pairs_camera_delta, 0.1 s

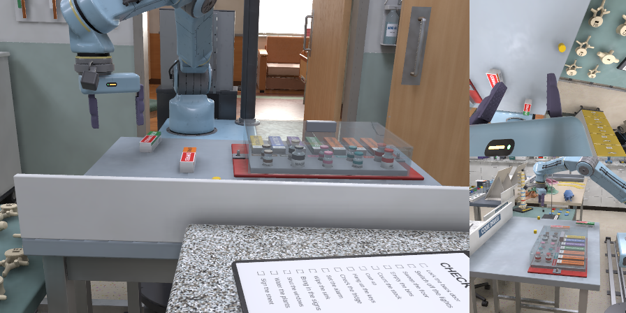R -255 -66 840, -1 96 27, -91 10 -40, 72. Base. Camera 1189, 3 -95 -30

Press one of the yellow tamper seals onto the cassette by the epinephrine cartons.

position x=-32 y=+39 z=-3 rotation rx=+1.2 ry=-1.8 rz=+0.0 | base forward=+0 left=+0 turn_left=+0.0
